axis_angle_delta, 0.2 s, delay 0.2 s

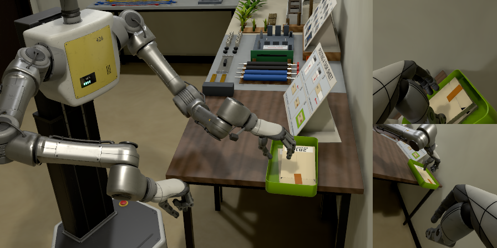R 699 -264 147, 10 22 -97, 41 88 24, 5, tips 16 36 135, 17 66 135, 7 47 80, -11 43 71. L 788 172 113, 17 24 -96, -90 -36 -25, 47, tips 13 -19 134, 25 -82 135, 7 -83 135, -11 -83 132. Base. Camera 1364 -1026 1000, -55 68 -49, 80 59 -7

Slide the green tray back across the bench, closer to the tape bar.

right position: 0.0 0.1 0.0; rotation: -0.83 -0.54 -0.17 0.1; gripper: 0.5; thumb: 0.0 -0.1 0.0; index: -0.1 0.0 0.0; middle: 0.0 0.0 -0.1; ring: 0.0 0.0 0.0
left position: -5.4 4.2 -1.3; rotation: -0.09 -0.78 -0.62 3.1; gripper: 4.8; thumb: 0.0 0.1 0.0; index: 0.0 -0.1 0.0; middle: 0.0 0.0 0.0; ring: 0.0 0.0 0.0
base: 0.0 0.0 0.0
